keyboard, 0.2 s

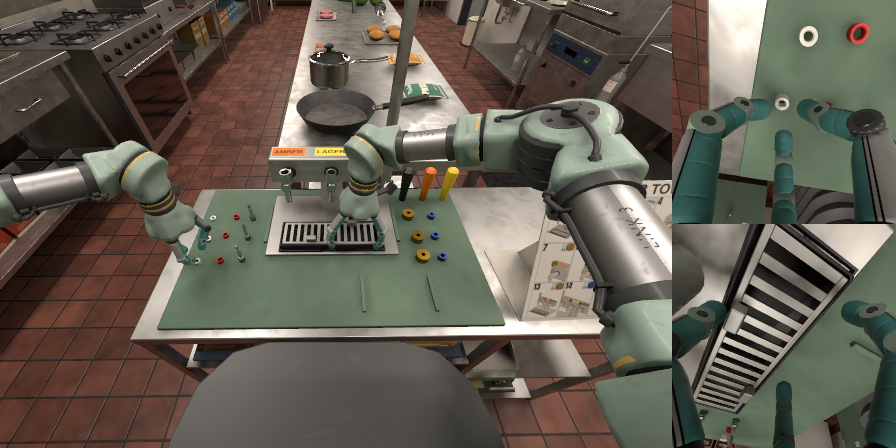R 44 521 432, -7 100 -3, 3 -3 -100, 109, tips 0 -63 147, 54 31 147, -54 31 147. L -341 522 382, 0 100 1, 70 0 71, 28, tips 0 22 146, 19 -11 147, -19 -11 147. Base. Head 0 48. Camera 1383, 0 75 67, 100 0 0

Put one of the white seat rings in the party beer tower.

R> r12 w2
